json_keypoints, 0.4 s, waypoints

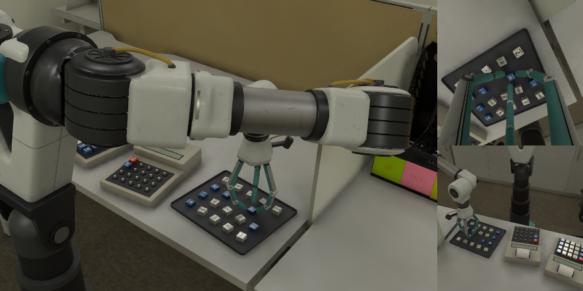R 466 -168 27, 0 0 -100, -91 -41 0, 28, tips 0 -20 200, 18 10 200, -18 10 200. Camera -344 -670 821, 67 50 -55, 61 -79 1
{"arm": {"points": [465.6, -167.6, 146.7, 488.0, -158.0, 26.7, 443.9, -178.0, 26.7], "thumb": [0.0, -20.5, 199.6], "index": [17.9, 10.3, 199.8], "middle": [-17.9, 10.4, 199.8]}}

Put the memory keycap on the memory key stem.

{"arm": {"points": [464.6, -167.8, 138.2, 476.8, -162.9, 18.3, 453.4, -173.6, 18.2], "thumb": [0.0, -14.7, 198.7], "index": [11.4, 6.0, 198.4], "middle": [-11.1, 6.4, 198.4]}}
